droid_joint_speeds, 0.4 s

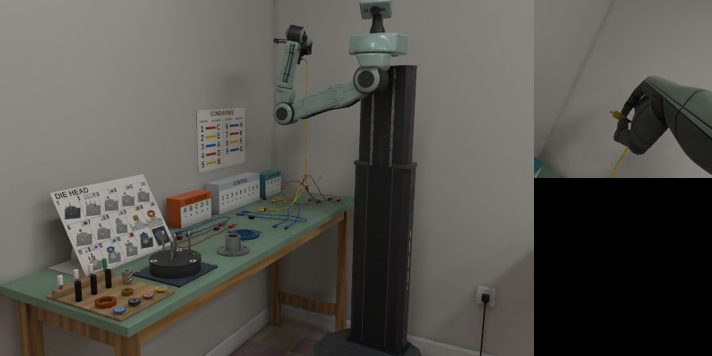R joints 86 64 129 -78 -107 -3, -119 -446 735, -57 -31 -76, -77 -12 62, 0, tips 22 41 128, 25 67 130, 8 54 76, -14 52 67. Torso joints 778. Base. Camera 1966 775 586, -81 -55 -18, -56 83 0

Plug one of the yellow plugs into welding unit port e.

[-0.06, 0.29, -0.19, -0.08, 0.01, -0.10, 1.00, 0.000, 0.000, 0.000, 0.000, 0.000, 0.000, 0.000, 0.000, 0.000, 0.000, 0.000, 0.000, 0.000, 0.000, 0.000, 0.000]
